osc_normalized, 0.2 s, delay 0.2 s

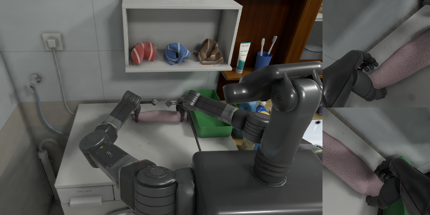R 695 68 32, 15 0 -99, 98 10 15, 60, tips 15 9 124, 21 84 125, 4 85 125, -13 84 122, -27 86 110. L 697 294 31, 14 0 -99, -99 1 -14, 60, tips 15 -9 124, 21 -84 125, 4 -85 125, -12 -85 122, -28 -87 109. Base. Camera -301 249 786, 81 -7 -58, -6 -100 3

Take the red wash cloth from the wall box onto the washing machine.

[-0.001, -0.001, 0.034, 0.000, 0.000, 0.000, -0.25, 0.000, 0.000, 0.000, 0.000, 0.000, 0.000, 0.000, 0.000, 0.000, 0.000, 0.000, 0.000, 0.000, 0.000, 0.000, -0.012, 0.000, 0.052, 0.000, 0.000, 0.000, -0.25, 0.000, 0.000, 0.000, 0.000, 0.000, 0.000, 0.000, 0.000, 0.000, 0.000, 0.000, 0.000, 0.000, 0.000, 0.000, 0.000, 0.000, 0.000]
